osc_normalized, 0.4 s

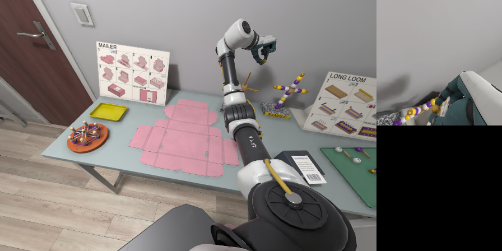R 433 -725 317, -34 -52 -78, 8 -84 53, 6, tips 15 32 124, 16 61 125, 6 44 66, -10 41 59, -22 40 54. Base. Head -35 41. Camera 133 -55 534, 50 -43 -75, -57 -81 8

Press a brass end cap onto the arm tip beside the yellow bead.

[0.352, 0.345, -0.292, -0.106, 0.420, 0.040, 1.00, 0.000, 0.000, 0.000, 0.000, 0.000, 0.000, 0.000, 0.000, 0.000, 0.000, 0.000, 0.000, 0.000, 0.000, 0.000, 0.000, 0.000, 0.000, 0.000, 0.000]
